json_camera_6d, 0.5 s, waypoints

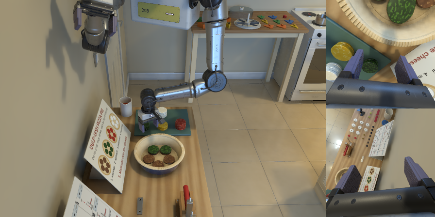R -202 -243 852, 4 99 -15, -85 -5 -53, 94. L -73 90 1457, -1 81 59, -86 30 -42, 69. Base. Camera 1044, 1 -80 -60
{"right": {"position": [-0.202, -0.243, 0.852], "rotation": [0.531, -0.144, -0.835, -0.847, -0.047, -0.530], "gripper": 0.094}, "left": {"position": [-0.073, 0.090, 1.457], "rotation": [0.513, 0.511, -0.690, -0.858, 0.299, -0.417], "gripper": 0.069}, "base": [0.000, 0.000, 0.000]}

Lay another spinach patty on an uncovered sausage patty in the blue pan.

{"right": {"position": [-0.202, -0.243, 0.852], "rotation": [0.531, -0.144, -0.835, -0.847, -0.047, -0.530], "gripper": 0.094}, "left": {"position": [-0.101, 0.050, 1.533], "rotation": [0.228, 0.580, -0.782, -0.974, 0.130, -0.187], "gripper": 0.069}, "base": [0.000, 0.000, 0.000]}
